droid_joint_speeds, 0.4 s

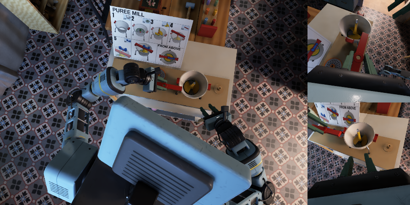R joints 64 49 -36 131 -122 75 17, 483 -160 195, 51 48 -71, 69 -73 0, 34. L joints 73 35 -43 109 -105 73 -18, 520 74 175, 22 -67 -71, -95 -31 0, 31. Torso joints 422. Base. Camera 265 27 1073, 17 7 -98, 38 -93 0

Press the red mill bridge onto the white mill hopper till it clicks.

[0.00, 0.00, 0.00, 0.00, 0.00, 0.00, 0.00, 0.69, 0.26, -0.51, -0.22, -0.37, -0.26, 0.00, 0.17, 1.00, 0.000, 0.000, 0.000, 0.000]
